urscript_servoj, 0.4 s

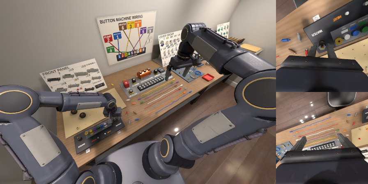R joints 25 2 19 82 -21 94 -8, 380 -367 355, 0 0 -100, 0 100 0, 110. L joints -8 42 25 113 -47 50 49, 381 40 65, 0 0 -100, 29 96 0, 33. Torso joints 493. Base. Camera 46 -25 704, 62 -20 -75, -31 -95 0
servoj([0.4382, 0.0345, 0.3263, 1.4304, -0.3587, 1.6340, -0.1430]) # right
rq_move(0) # right
servoj([-0.1325, 0.7338, 0.4397, 1.9667, -0.8231, 0.8701, 0.8602]) # left
rq_move(178) # left
set_torso([0.493])
set_base([0.000, 0.000, 0.0000])

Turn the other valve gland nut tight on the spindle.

servoj([0.4381, 0.0348, 0.3264, 1.4294, -0.3585, 1.6346, -0.1431]) # right
servoj([-0.2888, 0.6954, 0.2389, 1.9645, -0.6694, 0.7936, 1.6072]) # left
